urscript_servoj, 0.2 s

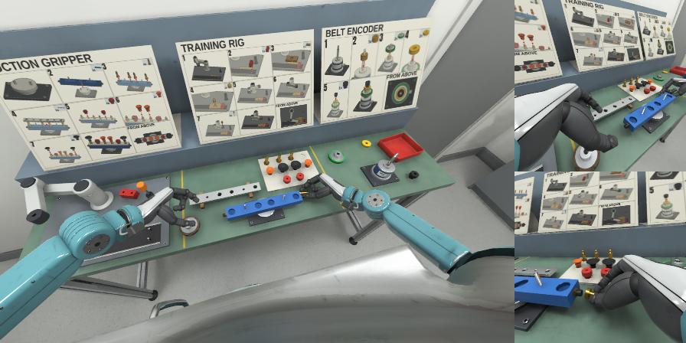R joints -13 41 -11 95 100 -21 -16, 395 -260 16, 19 72 -67, 98 -15 12, 0, tips 15 37 125, 16 57 126, 7 44 66. L joints 15 50 -43 120 50 -37 49, 370 98 112, -15 -65 -74, -98 22 0, 34, tips 15 -13 125, 16 -81 126, 6 -43 74. Torso joints 419. Base. Head -14 54. Camera 106 -18 615, 56 -14 -81, -25 -97 0
servoj([-0.2244, 0.7089, -0.1983, 1.6494, 1.7487, -0.3602, -0.2804]) # right
rq_move(255) # right
set_thumb([0.015, 0.037, 0.125]) # right
set_index([0.016, 0.057, 0.126]) # right
set_middle([0.007, 0.044, 0.066]) # right
servoj([0.2644, 0.8677, -0.7535, 2.0881, 0.8660, -0.6433, 0.8486]) # left
rq_move(164) # left
set_thumb([0.015, -0.013, 0.125]) # left
set_index([0.016, -0.081, 0.126]) # left
set_middle([0.006, -0.043, 0.074]) # left
set_torso([0.419])
set_base([0.000, 0.000, 0.0000])
set_head([-0.2502, 0.9499])

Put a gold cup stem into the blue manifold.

servoj([-0.2504, 0.7031, -0.1497, 1.6382, 1.7949, -0.3980, -0.3389]) # right
set_thumb([0.016, 0.044, 0.123]) # right
set_index([0.017, 0.051, 0.123]) # right
set_middle([0.007, 0.044, 0.067]) # right
servoj([0.2651, 0.8669, -0.7537, 2.0879, 0.8652, -0.6446, 0.8492]) # left
rq_move(163) # left
set_thumb([0.016, -0.012, 0.125]) # left
set_base([0.000, 0.000, 0.0002])
